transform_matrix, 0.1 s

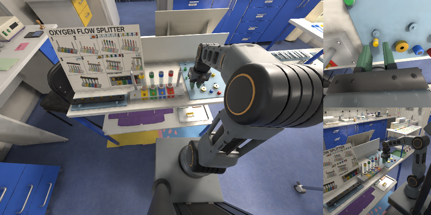R 425 -25 45, 1 0 -100, 10 -100 0, 26. Base. Camera 8 166 495, 52 -1 -86, -1 -100 0
matrix: 0.995 0.098 0.006 0.425 0.098 -0.995 -0.002 -0.025 0.006 0.002 -1.000 0.045; gripper: 0.026
base: 0.000 0.000 0.000

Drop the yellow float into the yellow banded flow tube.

matrix: 0.995 0.098 -0.002 0.425 0.098 -0.995 -0.002 -0.024 -0.002 0.001 -1.000 0.034
